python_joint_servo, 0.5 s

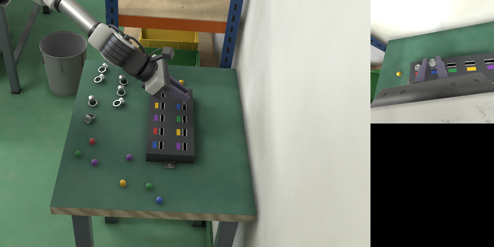R joints -61 100 99 116 134 49 109, 851 13 878, 77 -9 -63, -12 -99 0, 19. Torso joints 558. Camera 577 -927 1701, 21 69 -69, 97 -22 8
arm.servo_j([-1.072, 1.738, 1.732, 2.029, 2.342, 0.855, 1.908])
arm.gripper.move(0.019)
torso.move(0.558)

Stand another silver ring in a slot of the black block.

arm.servo_j([-1.070, 1.724, 1.742, 2.025, 2.373, 0.846, 1.907])
arm.gripper.move(0.018)
